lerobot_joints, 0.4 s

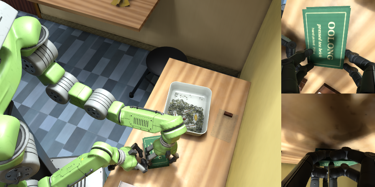R joints -20 -39 41 114 151 90 67, 452 -77 801, 63 18 -76, -28 96 0, 0, tips 0 3 145, 18 11 108, -18 11 108, -18 -11 108. L joints -30 25 49 31 126 147 -24, 521 -77 822, -14 -1 -99, 99 8 -14, 72, tips 18 45 147, 18 -43 147, -18 -43 147, -18 45 147. Torso joints 601. Base. Camera 410 -546 1907, 4 60 -80, 100 -8 0
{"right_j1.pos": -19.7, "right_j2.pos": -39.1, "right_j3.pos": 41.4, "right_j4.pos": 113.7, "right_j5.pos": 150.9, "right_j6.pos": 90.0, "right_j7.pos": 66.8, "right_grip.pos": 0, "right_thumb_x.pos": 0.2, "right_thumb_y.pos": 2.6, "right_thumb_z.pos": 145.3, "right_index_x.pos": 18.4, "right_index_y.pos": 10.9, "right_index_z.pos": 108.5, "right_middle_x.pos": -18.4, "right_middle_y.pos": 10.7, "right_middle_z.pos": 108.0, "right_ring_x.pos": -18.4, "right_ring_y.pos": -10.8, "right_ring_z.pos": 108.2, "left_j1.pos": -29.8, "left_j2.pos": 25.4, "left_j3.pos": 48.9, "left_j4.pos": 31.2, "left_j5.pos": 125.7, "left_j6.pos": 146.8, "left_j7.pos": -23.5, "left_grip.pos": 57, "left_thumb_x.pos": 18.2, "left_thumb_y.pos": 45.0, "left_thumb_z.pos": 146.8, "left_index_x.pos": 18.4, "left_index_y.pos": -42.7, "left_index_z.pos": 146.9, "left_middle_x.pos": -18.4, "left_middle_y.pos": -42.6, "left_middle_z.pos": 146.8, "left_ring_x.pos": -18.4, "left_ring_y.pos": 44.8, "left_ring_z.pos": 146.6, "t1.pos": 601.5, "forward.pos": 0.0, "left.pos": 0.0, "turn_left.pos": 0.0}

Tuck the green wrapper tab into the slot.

{"right_j1.pos": -20.9, "right_j2.pos": -41.6, "right_j3.pos": 41.5, "right_j4.pos": 116.5, "right_j5.pos": 149.8, "right_j6.pos": 90.2, "right_j7.pos": 67.8, "right_grip.pos": 2, "right_thumb_x.pos": -1.1, "right_thumb_y.pos": -8.7, "right_thumb_z.pos": 149.8, "right_index_x.pos": 18.4, "right_index_y.pos": 11.6, "right_index_z.pos": 108.4, "right_middle_x.pos": -18.4, "right_middle_y.pos": 10.6, "right_middle_z.pos": 108.1, "right_ring_x.pos": -18.4, "right_ring_y.pos": -10.9, "right_ring_z.pos": 108.1, "left_j1.pos": -29.9, "left_j2.pos": 25.1, "left_j3.pos": 49.2, "left_j4.pos": 31.2, "left_j5.pos": 125.6, "left_j6.pos": 147.1, "left_j7.pos": -23.6, "left_grip.pos": 52, "left_thumb_x.pos": 18.2, "left_thumb_y.pos": 39.5, "left_thumb_z.pos": 146.8, "left_index_x.pos": 18.4, "left_index_y.pos": -42.2, "left_index_z.pos": 146.4, "left_middle_x.pos": -18.4, "left_middle_y.pos": -42.7, "left_middle_z.pos": 146.8, "left_ring_x.pos": -18.4, "left_ring_y.pos": 36.0, "left_ring_z.pos": 146.2, "t1.pos": 601.4, "forward.pos": 0.0, "left.pos": 0.1, "turn_left.pos": 0.0}
